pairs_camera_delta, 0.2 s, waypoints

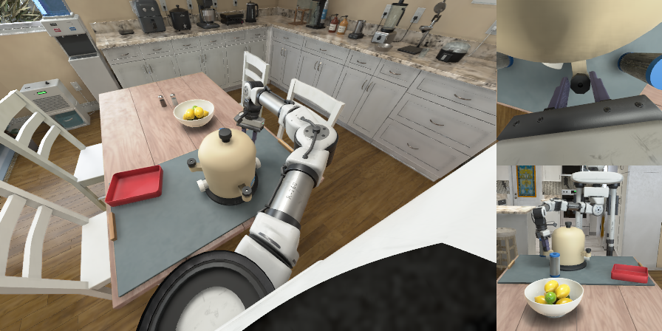R 1 -111 767, -9 78 62, -90 -33 28, 38. Base. Head -27 49. Camera 653, 0 -66 -76

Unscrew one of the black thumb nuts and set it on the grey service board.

position x=-7 y=+9 z=-8 rotation rx=-0.3 ry=+0.0 rz=-0.1 grip=-1 | base forward=+0 left=+0 turn_left=+0.0 | head pan=+0.1 tilt=+0.0
